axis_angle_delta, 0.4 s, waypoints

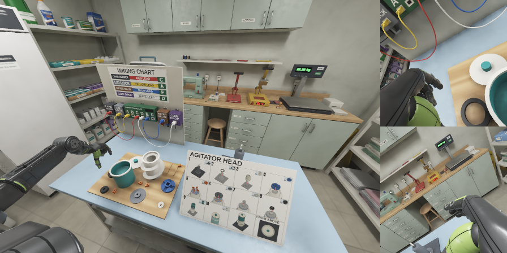R 440 -364 471, 40 83 -38, 90 -44 -4, 96, tips 15 -12 123, 21 106 124, 4 106 125, -13 107 122, -28 104 102. L 368 679 119, 2 -4 -100, -94 -35 0, 56, tips 15 2 125, 15 -95 126, 6 -43 75, -10 -40 66, -21 -39 60. Base. Camera 102 38 651, 77 35 -53, 41 -91 0

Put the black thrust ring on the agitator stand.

right position: 0.0 0.0 0.0
left position: 0.0 -0.2 -5.5; rotation: 0.07 -0.87 0.49 0.2; gripper: 5.6; thumb: 0.0 0.0 0.0; index: 0.0 0.0 0.0; middle: 0.0 0.0 0.0; little: 0.0 0.0 0.0
